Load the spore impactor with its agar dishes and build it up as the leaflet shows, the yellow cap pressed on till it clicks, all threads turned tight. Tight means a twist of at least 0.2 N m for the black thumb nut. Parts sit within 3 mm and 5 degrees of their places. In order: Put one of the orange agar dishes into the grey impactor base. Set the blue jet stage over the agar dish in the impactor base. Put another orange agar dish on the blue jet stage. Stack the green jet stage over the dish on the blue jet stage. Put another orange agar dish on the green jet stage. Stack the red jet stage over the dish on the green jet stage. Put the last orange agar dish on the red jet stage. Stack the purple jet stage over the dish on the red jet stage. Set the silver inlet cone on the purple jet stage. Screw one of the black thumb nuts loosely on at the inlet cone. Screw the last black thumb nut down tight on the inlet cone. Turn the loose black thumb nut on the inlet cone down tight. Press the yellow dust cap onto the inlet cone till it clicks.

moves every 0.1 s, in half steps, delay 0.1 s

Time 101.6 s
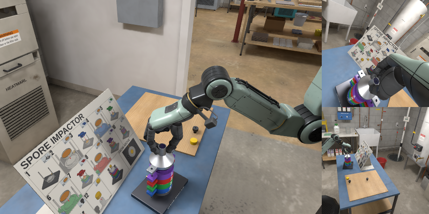C535 R505629381498600500401498510016t519538648i531573650m508573649r486552568e614609390

R500514500
R502510500
R502508500
R500508500
hold
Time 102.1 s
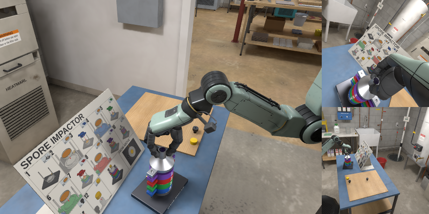C535 R505633381498600500401498510016t519538648i531573649m508573649r486552568e616609390

hold
Rt503525491m499488495
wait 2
R498494500
R498488500502500500500
R498488498504500498500
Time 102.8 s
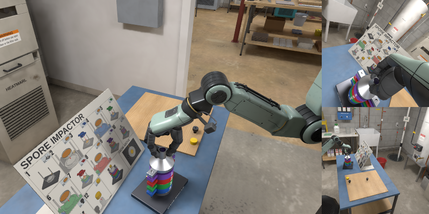C535 R505633381498600500401498510016t519538648i531573649m508573649r486552568e616609390

R500494498506500497500
hold
R500502500
R500504500
R502506500
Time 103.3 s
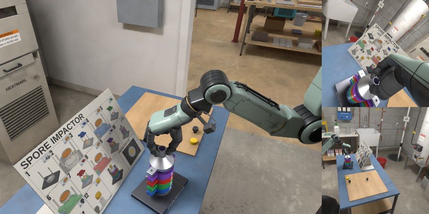C535 R505631381499600503401498510016t519538648i531573649m507573649r486552568e614609389

R502508500
R500508500
R500506500
hold
hold
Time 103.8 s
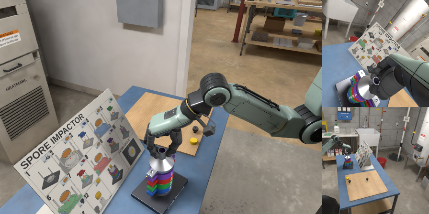C535 R505633381499600503401499510016t519538648i531573649m507573649r486552568e615609389

hold
R500500500
R500504500
R500506498i497486495
R500506498
hold
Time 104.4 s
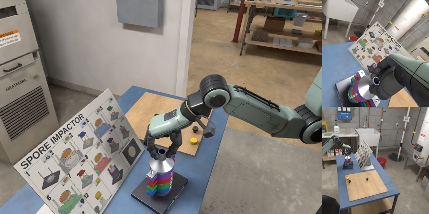C535 R505635380499600503401499510016t519538648i531573649m507573649r486552568e616609389

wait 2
R500502500t501513497i499493498m500494498
Rt499500500i500499500m500499500
Rt500499500i500501500m500501500
R500500500
Rt500500499i500501500m500501500
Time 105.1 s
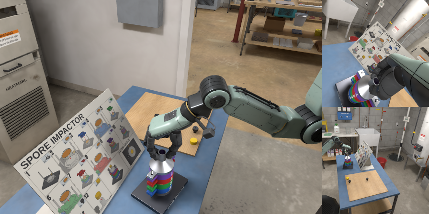C535 R505635381499600503401498510018t519537648i531574650m507574650r486552568e616609389

R500502500t500500499i500501500m500501500
R500500500t500496500i500505500m500505500r500500501
R502496500t501491501i500510500m500510500r500498505
R500486500t501491501m501510500r500499506
R500474504t501495500m501506500r500499506
R500468520m501501500r500499506
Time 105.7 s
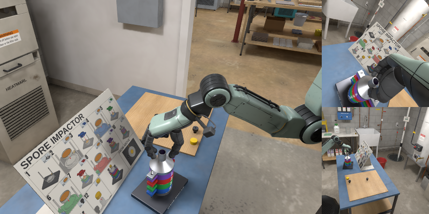C535 R505633381499600503401498510038t519528649i531585650m508585650r486551573e616609389

R503474543r500498505
R506500569500498500500r500498504
R510526588500496500500
R518538595500494500500
R523538595500496500500t500500501r500500501
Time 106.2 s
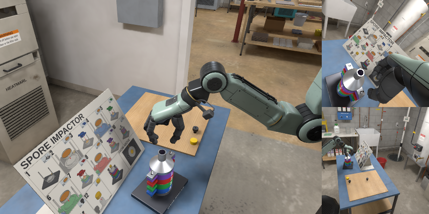C535 R507633397499600503400499508039t520527648i531585650m508585650r487548579e616609391

R532540592500496500500
R538542591500496500500
R544542588500496498500
R551540584500496498500
R555540581500496500500
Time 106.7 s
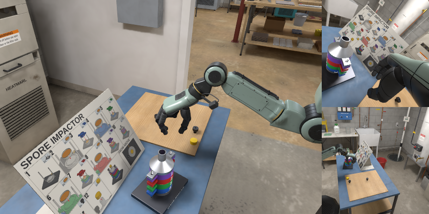C535 R516643420499600501400499504039t520527649i531585650m508585650r486548580e623609391

R560540577500496500500
R560540577500496498500
R560540577500496498500
R560540577500496498500
R560538575500496498500
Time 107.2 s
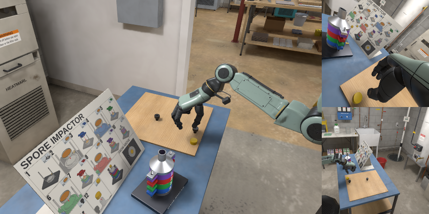C535 R534655444499600500400499499039t520527649i531585650m508585650r486548580e625609389

R551534564502496498500
R541530549502496498500
R523524529
R509520513
R502514502
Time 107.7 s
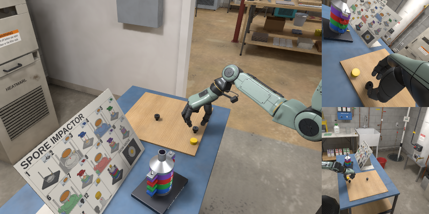C535 R544663457499600500400499496039t520527649i531585650m508585650r486548580e623609392

hold
hold
hold
R498510500
R498522498
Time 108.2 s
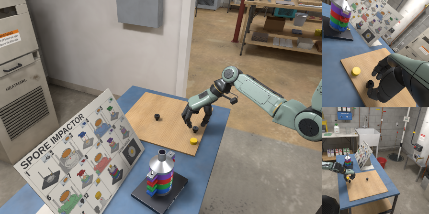C535 R544665457500600501400500496039t520527649i531585650m508585650r486548580e623609392

R498526498
R500524500
R500514500
hold
hold
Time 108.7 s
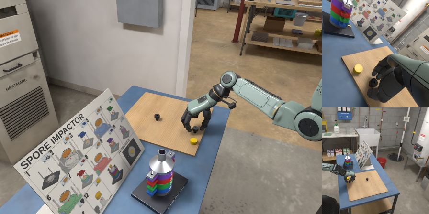C535 R544671457500600500400500496039t520527649i531585650m508585650r486548580e623609392

hold
Rt500504500i500497500m500497500
Rt500508500i500493500m500493500
Rt500511500i500490500m500490500
Rt500505500i500489500m500490500
Rt500505500i500495500m500495500
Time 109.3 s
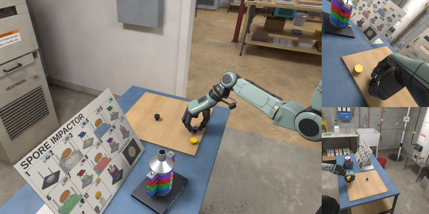C535 R544671457500600501400500496022t520536649i531577650m508577650r486548580e623609392

Rt500501499i500499500m500499500
Rt501512496i499498498m499497498r500500498
Rt502521493i498492497m499492496r500500496
Rt502526491i498488496m499489495
Rt502524492m500489495r500500496
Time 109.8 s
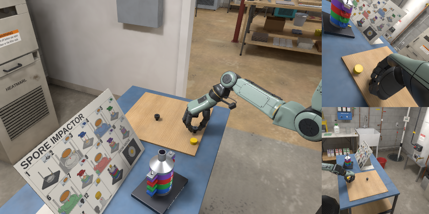C535 R544671457500600501400500496018t520538648i531576650m508575650r486548578e623609392

R500494500r500500497
R498484498r500500497
R493474487500506500500m499489495r500501497
R485470468500512500500
R476466447500518500500t501523492r500501497
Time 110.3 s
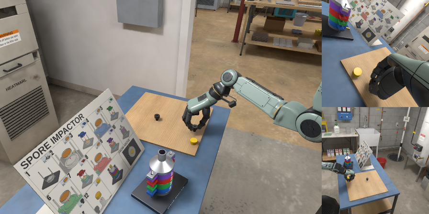C535 R543666455500600501400500499017t520539648i531575650m508575649r486549572e624609391

R466460428500524500500
R463456421500528500500r500501497
R462458423498528502500
R464460427498526502500
R466462430500526502500r500502499
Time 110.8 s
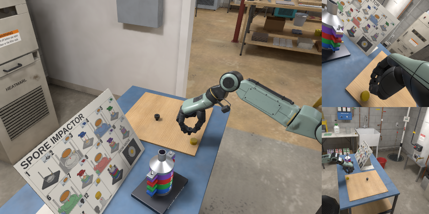C535 R534655436500600500403500523017t520539648i531575650m508575649r486550568e633609384

R465462432500526502500
R467462432498524500500
R467462432498524500500
R465462432498524502500
R466462430498524502500
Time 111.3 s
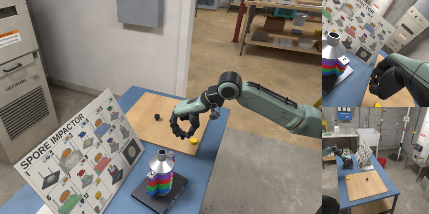C535 R525645417500600501411500545017t520539648i531575650m508575649r486552567e635609387

R464460427498526500500
R462458423498528500500
R464460426498526500500
R469468436498522498500
R477480453498516498500
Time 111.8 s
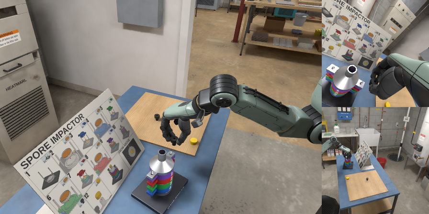C535 R515634397499600501425499566017t520539648i531575650m508575649r486552567e622609390

R487500476498508500500
R497512494
R500510500
R500504500500500500500
hold
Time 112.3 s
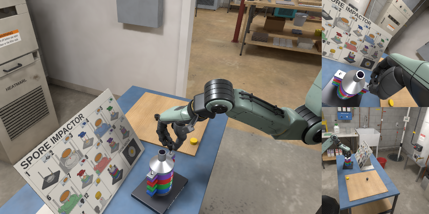C535 R512634392500600500429500570017t520539648i531575650m508575649r486552567e616609389

hold
R502500498502500502500
R504502496504500504500
R504502496t500522493i498488496m500489496
R502504498
